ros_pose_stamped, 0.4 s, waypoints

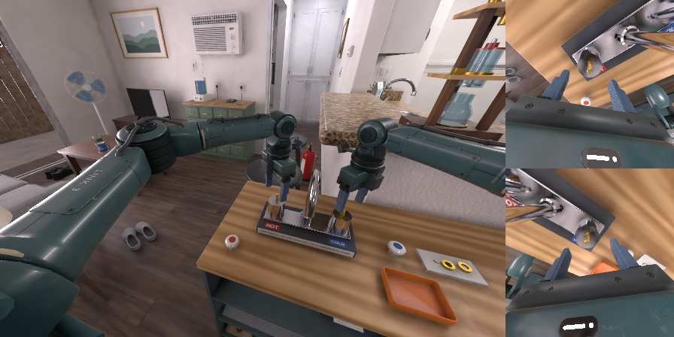R 566 -114 152, 0 1 -100, 71 -71 -1, 72. L 557 100 152, -1 0 -100, -71 -71 1, 72. Base. Camera 115 28 494, 81 27 -51, 32 -95 0
right_pose: {position: {x: 0.5657, y: -0.1138, z: 0.1518}, orientation: {x: -0.924, y: -0.383, z: -0.003, w: 0.005}}
right_gripper: {position: 0.0722}
left_pose: {position: {x: 0.5573, y: 0.0999, z: 0.1517}, orientation: {x: 0.924, y: -0.383, z: -0.003, w: 0.002}}
left_gripper: {position: 0.0721}
base: {forward: 0.0000, left: 0.0000, turn_left: 0.000}

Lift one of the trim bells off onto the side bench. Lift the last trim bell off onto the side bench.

right_pose: {position: {x: 0.5662, y: -0.1064, z: 0.0790}, orientation: {x: -0.924, y: -0.383, z: -0.004, w: 0.006}}
left_pose: {position: {x: 0.5649, y: 0.0962, z: 0.0784}, orientation: {x: 0.924, y: -0.383, z: 0.000, w: 0.002}}
base: {forward: 0.0001, left: 0.0000, turn_left: 0.000}
